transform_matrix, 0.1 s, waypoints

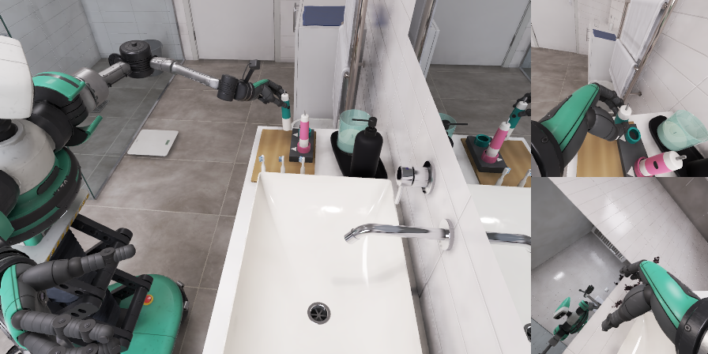R 503 -379 453, 96 26 1, 26 -94 22, 96, tips 15 -12 123, 21 106 124, 4 106 125, -13 107 122, -28 104 102. L 624 494 151, 79 3 -62, 4 -100 0, 20, tips 15 -28 124, 24 -62 125, 6 -63 125, -10 -41 57, -21 -40 52. Base. Camera 690 -557 791, -10 72 -68, 99 10 -4
right matrix: -0.070 0.255 0.964 0.503 0.212 -0.941 0.264 -0.379 0.975 0.223 0.012 0.453; gripper: 0.096; thumb: 0.015 -0.012 0.123; index: 0.021 0.106 0.124; middle: 0.004 0.106 0.125; ring: -0.013 0.107 0.122; little: -0.028 0.104 0.102
left matrix: 0.615 0.035 0.788 0.624 0.020 -0.999 0.029 0.494 0.788 -0.002 -0.615 0.151; gripper: 0.020; thumb: 0.015 -0.028 0.124; index: 0.024 -0.062 0.125; middle: 0.006 -0.063 0.125; ring: -0.010 -0.041 0.057; little: -0.021 -0.040 0.052
base: 0.000 0.000 0.000

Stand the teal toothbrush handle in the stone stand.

left matrix: 0.588 -0.289 0.755 0.647 -0.176 -0.957 -0.229 0.492 0.789 0.002 -0.614 0.160; gripper: 0.006; thumb: 0.018 -0.050 0.116; index: 0.022 -0.051 0.121; middle: 0.006 -0.053 0.120
